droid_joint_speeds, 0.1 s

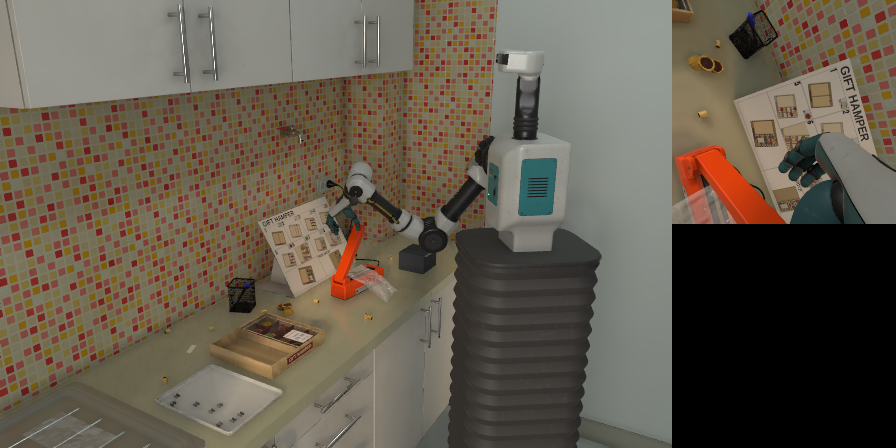R joints 26 14 105 -9 -109 -2, 461 -382 248, -29 -30 -91, 94 -26 -21, 64, tips 15 4 125, 21 84 125, 4 83 125, -12 82 122, -28 107 100. Torso joints 438. Base. Camera 579 1553 860, -4 -96 -29, -100 5 -2

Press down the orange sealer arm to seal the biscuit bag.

[-0.04, 0.01, 0.02, 0.01, 0.02, 0.02, 0.41, 0.000, 0.017, 0.000, 0.005, -0.014, 0.000, 0.000, -0.016, 0.000, 0.000, -0.016, 0.000, 0.000, 0.000, 0.000, 0.000, 0.000, 0.000, 0.00]
